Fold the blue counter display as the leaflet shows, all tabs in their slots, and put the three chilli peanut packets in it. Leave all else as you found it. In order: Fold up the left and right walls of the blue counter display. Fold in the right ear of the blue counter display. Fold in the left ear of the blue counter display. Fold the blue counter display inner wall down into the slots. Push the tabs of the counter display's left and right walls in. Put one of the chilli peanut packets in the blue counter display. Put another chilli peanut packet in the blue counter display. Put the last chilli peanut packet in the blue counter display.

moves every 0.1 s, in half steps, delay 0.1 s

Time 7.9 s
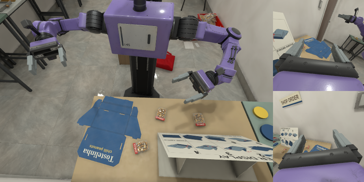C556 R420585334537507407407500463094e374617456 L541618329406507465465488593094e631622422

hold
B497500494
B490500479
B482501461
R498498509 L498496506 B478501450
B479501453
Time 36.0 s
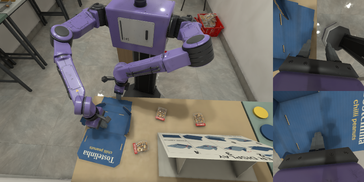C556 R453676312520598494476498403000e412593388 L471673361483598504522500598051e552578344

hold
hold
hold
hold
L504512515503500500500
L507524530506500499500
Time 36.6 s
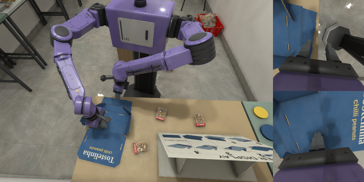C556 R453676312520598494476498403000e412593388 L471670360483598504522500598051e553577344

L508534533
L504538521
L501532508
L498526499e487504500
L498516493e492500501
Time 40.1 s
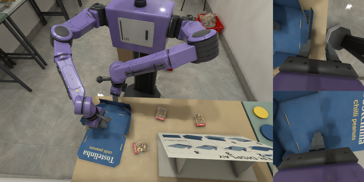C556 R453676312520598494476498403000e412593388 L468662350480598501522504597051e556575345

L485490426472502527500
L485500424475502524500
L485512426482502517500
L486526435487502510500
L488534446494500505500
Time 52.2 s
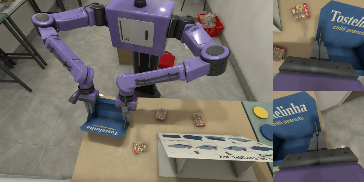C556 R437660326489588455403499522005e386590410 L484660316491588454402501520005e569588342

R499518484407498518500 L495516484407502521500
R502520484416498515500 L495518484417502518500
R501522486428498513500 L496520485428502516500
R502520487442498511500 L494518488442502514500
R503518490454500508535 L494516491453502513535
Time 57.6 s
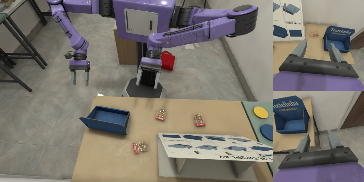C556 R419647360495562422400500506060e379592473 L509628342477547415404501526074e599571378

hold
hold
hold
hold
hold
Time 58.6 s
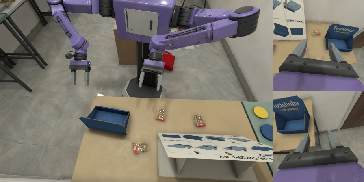C556 R420647360496562421400500506060e379592472 L514635340477551417404501527074e607577380

L589616461525506494500
L580604467522506494500
L566588472519506494500
L547562480
L531540488508502499500
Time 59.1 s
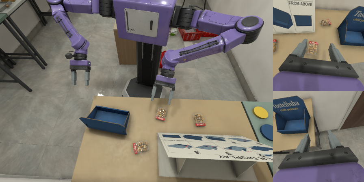C556 R420647360496562422400500506060e379592472 L529654333476563426405500531074e620589387

L518522493
L508510496503500500500
hold
hold
hold
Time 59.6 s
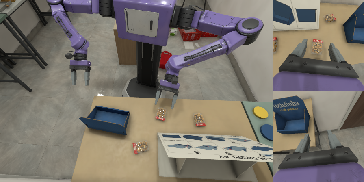C556 R420647360496562422400500506060e379592472 L532658332476565428405500532074e621590388

L499526494500502500497
L497552488500506500495
L494576478
L492584474500506500500
L492572477
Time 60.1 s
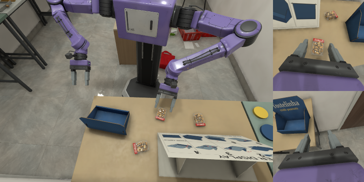C556 R420647360495562422400500506060e379592472 L531667329474565429406500534069e618592385

L494556485
L496534492
hold
hold
L500502500500500500460
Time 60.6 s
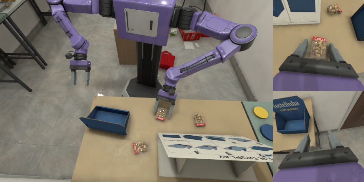C556 R420647360495562422400500506060e379592472 L530674327474565429406500535069e615594381

L500500500500500500460
L500500500500500500460
hold
L500496500
L500476500
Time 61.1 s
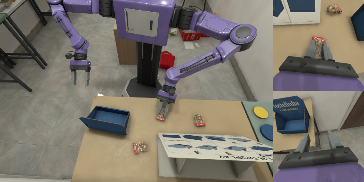C556 R420647360496562421400500506060e379592472 L530674327474565429406500535024e615594381

L497450500
L484422498500500500497
L468406499500500500490
L457410498
L454426498500500500509
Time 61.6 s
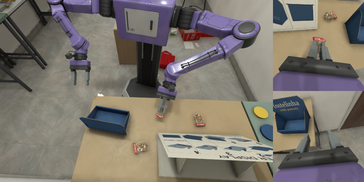C556 R420647360495562421400500506060e379592472 L527661327474565429406500535015e615589383

L466452499
hold
hold
hold
hold
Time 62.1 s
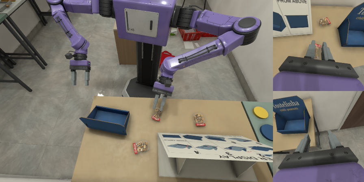C556 R420647360495562422400500506060e379592472 L523655327474565429406500535024e613586381

hold
hold
hold
L505516504500502500540
L510534507500504500540
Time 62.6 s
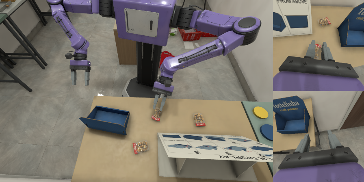C556 R420647360496562421400500506060e379592472 L523656327473565429406500535036e613586381

L514562508500506500532
L515580506500506500500
L511584498
L503576492
L498560489500502500500
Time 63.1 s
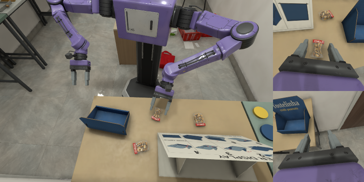C556 R420647360495562422400500506060e379592472 L525669327472565430407500538068e612591380

L497544490
hold
hold
L500504500
L500502500500500500460
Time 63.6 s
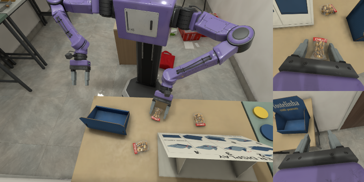C556 R420647360495562422400500506060e379592472 L525674326471565430408500538068e610593378

L500500500500500500460
L500500500500500500460
L500500500500500500490
L500500500500500500497
hold
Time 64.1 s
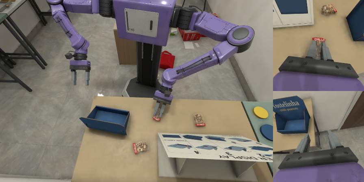C556 R420647360495562422400500506060e379592472 L525674326471565430408500538017e610593378

hold
hold
L500476500
L497450500
L483420500
L468404499
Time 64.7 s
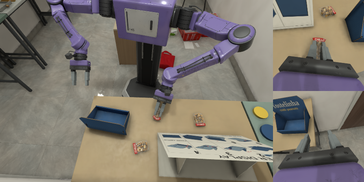C556 R420647360496562422400500506060e379592472 L524669326471565430408500538017e611591379

L457410498
L456426499
L466452499
hold
hold
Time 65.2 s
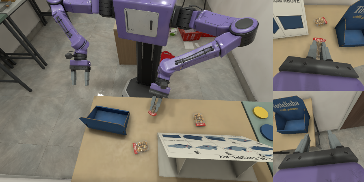C556 R420647360495562422400500506060e379592472 L517656326471565430408500538017e608584378

hold
hold
hold
L473492500501498498500
L443486500503496500500
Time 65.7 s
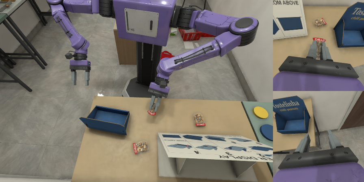C556 R420647360495562422400500506060e379592472 L517655325471565430408500538017e607584378

L400476500503492500500
L369470502504490498500
L349468502504488498500
L338472504506486499500
L334478506506486499500
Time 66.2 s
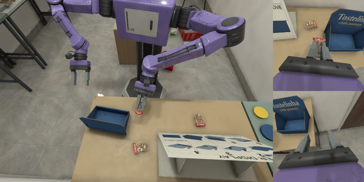C556 R420647360495562422400500506060e379592472 L494651325477567430405500532017e583578369

L334484506504486501500
L334488506506488499500
L333492503504488501500
L339508495503488500500
L352530484503490500500
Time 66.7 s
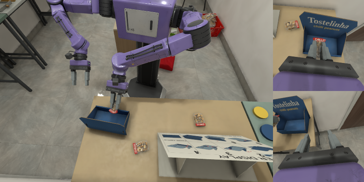C556 R420647360495562422400500506060e379592472 L464649326484570431403500523017e551581369

L386568470
L421598459502496501500
L458614459
L481610466
L494590478
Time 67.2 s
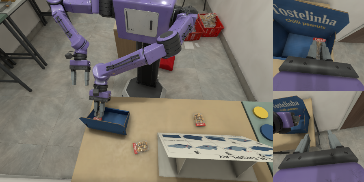C556 R420647360495562422400500506060e379592472 L447665320486571431402500520017e532597374

L498566486497502500528
L502540491
hold
hold
hold
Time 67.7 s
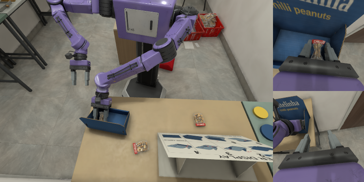C556 R420647360496562422400500506060e379592472 L447673318486571431402500520045e530603375

hold
hold
L503476502
L506448509
L509408522
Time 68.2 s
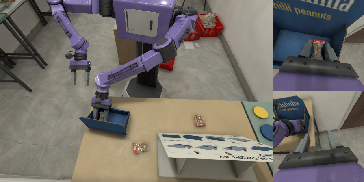C556 R420647360496562422400500506060e379592472 L447671318486570431402500520045e531601374

L518384536
L541374545500498500500
L570384550500496500504
L610416537500494500500
L643452522498492499503
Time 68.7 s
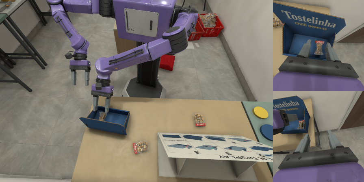C556 R420647360496562421400500506060e379592472 L456650326486570430402500520049e542584371

L665482506498490499500
L676498499498490499503
L680504497498490499500
L680506497498490499503
L680508497498490499500
